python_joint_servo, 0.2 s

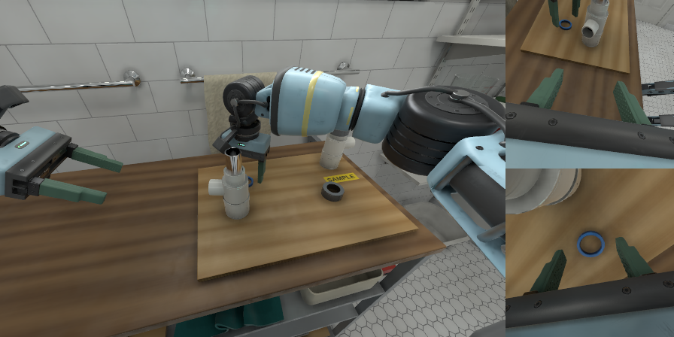R joints 135 16 -99 68 -77 88 85, 620 -94 45, 0 1 -100, 56 83 1, 72. L joints 145 57 -105 97 -30 61 -65, 533 175 153, -1 -82 -57, -100 2 0, 73. Torso joints 298. Base. Camera 231 -20 372, 77 -18 -61, -23 -97 0
right.servo_j([2.364, 0.284, -1.729, 1.195, -1.351, 1.539, 1.491])
right.gripper.move(0.072)
left.servo_j([2.526, 0.990, -1.830, 1.690, -0.531, 1.060, -1.133])
left.gripper.move(0.073)
torso.move(0.298)
base.move(0.000, 0.000, 0.000)

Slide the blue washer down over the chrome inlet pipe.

right.servo_j([2.349, 0.276, -1.738, 1.192, -1.362, 1.530, 1.495])
right.gripper.move(0.061)
